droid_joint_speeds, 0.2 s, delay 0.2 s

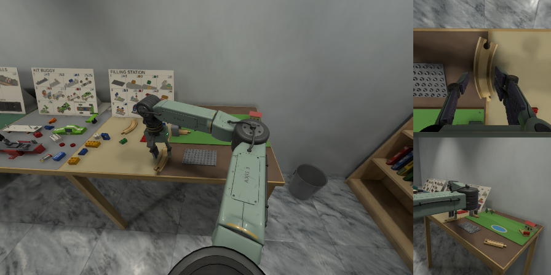R joints 15 95 -86 94 -85 93 -106, 681 287 43, 0 0 -100, -9 100 0, 52. Torso joints 618. Base. Camera 239 13 554, 75 11 -65, 15 -99 0

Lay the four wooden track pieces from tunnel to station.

[0.00, -0.05, -0.06, 0.01, -0.06, -0.06, 0.01, 0.57, 0.000, 0.000, 0.000, 0.00]
